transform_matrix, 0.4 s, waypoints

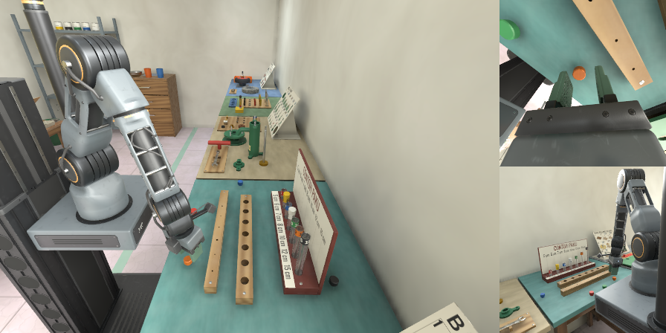R 347 -125 837, 10 15 -98, 84 -54 0, 39. Base. Camera 496 -596 1388, 3 87 -50, 100 -2 2
matrix: 0.527 0.844 0.099 0.347 0.831 -0.536 0.148 -0.125 0.178 0.004 -0.984 0.837; gripper: 0.039
base: 0.000 0.000 0.000

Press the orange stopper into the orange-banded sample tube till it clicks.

matrix: 0.519 0.850 0.091 0.336 0.837 -0.527 0.145 -0.129 0.171 0.001 -0.985 0.825
